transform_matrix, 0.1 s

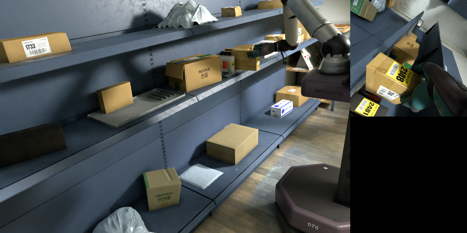R 571 -191 915, 99 2 -14, -2 100 0, 38, tips 14 20 124, 25 73 125, 6 73 126, -10 43 56, -22 42 51. Base. Camera -264 1368 1258, 65 -65 -39, -73 -67 -10
matrix: -0.143 -0.016 0.990 0.571 -0.002 1.000 0.016 -0.191 -0.990 0.000 -0.143 0.915; gripper: 0.038; thumb: 0.014 0.020 0.124; index: 0.025 0.073 0.125; middle: 0.006 0.073 0.126; ring: -0.010 0.043 0.056; little: -0.022 0.042 0.051
base: 0.000 0.000 0.000

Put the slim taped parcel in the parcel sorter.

matrix: -0.132 -0.007 0.991 0.605 0.003 1.000 0.007 -0.190 -0.991 0.004 -0.132 0.907; gripper: 0.023; thumb: 0.017 0.057 0.111; index: 0.022 0.053 0.120; middle: 0.005 0.054 0.118; ring: -0.010 0.042 0.056
